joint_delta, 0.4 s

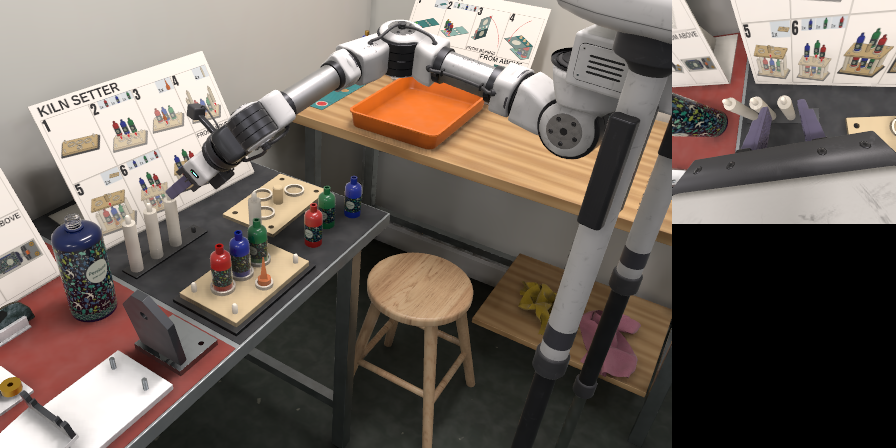R joints -2 98 -99 92 -129 71 84, 762 461 949, 67 25 -70, 35 -94 0, 38. Torso joints 632. Camera -136 999 1564, 56 -60 -57, -72 -69 3

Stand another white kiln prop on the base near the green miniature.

R484465476452470464493500
